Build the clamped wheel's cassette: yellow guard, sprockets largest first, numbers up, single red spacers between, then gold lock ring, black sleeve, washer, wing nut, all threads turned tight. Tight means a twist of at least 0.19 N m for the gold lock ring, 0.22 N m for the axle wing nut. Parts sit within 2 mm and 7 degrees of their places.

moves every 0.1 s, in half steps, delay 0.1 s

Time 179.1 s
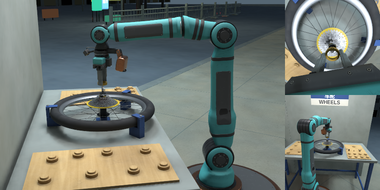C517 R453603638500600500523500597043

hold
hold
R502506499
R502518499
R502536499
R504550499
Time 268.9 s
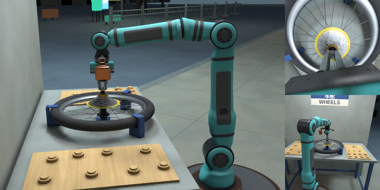C517 R453610638500600500600500504017

R504498501500640500500
R504498501500640500500
R504498501500640500500
R504498499500640500500
R504498499500640500500
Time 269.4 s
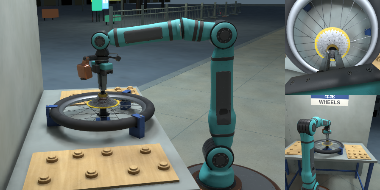C517 R453610638500600500560500420017

R504498499500640500500
R504498499500640500500
R504498499500640500500
R504498499500640500500
R504498499500640500500
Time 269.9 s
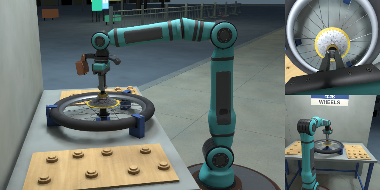C517 R453610638500600500469500405017

R504498499500642500500
R502498499500634500500
R502498499500600500500
hold
hold
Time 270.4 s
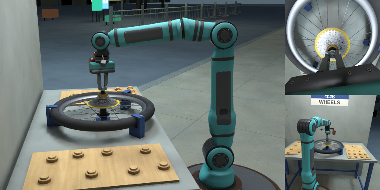C517 R453610638499600500406499465019

hold
hold
hold
R502498499500506500526
hold
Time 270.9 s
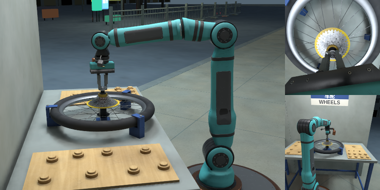C517 R453610638499600500403499474019

hold
hold
R504496499
R504484499
R504468501
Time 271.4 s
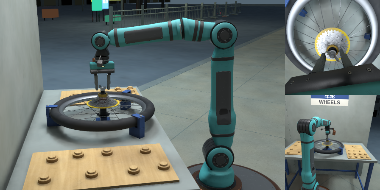C517 R453610638500600500403500476045

R507442502
R511418503500500500540
R525402505500500500540
R540394508500500500540
R551396509500500500540
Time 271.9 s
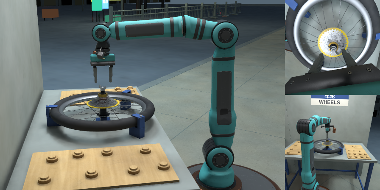C517 R454599639499600500403499476069

R554402510500500500523
R545422508
R532446507
R520468504
R511484501
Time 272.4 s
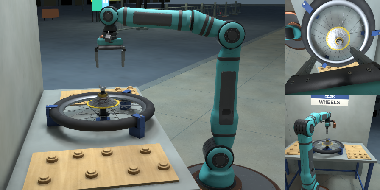C517 R463581640499600500403499477110

hold
hold
hold
hold
hold
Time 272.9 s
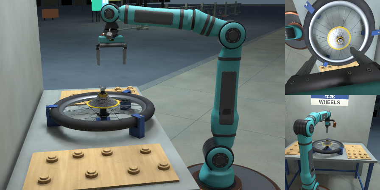C517 R464580641500600500403500476110

hold
hold
hold
hold
hold
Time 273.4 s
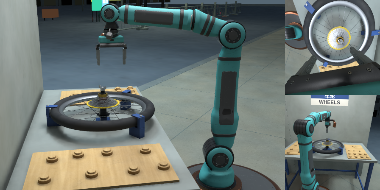C517 R464580641500600500403500476110

done
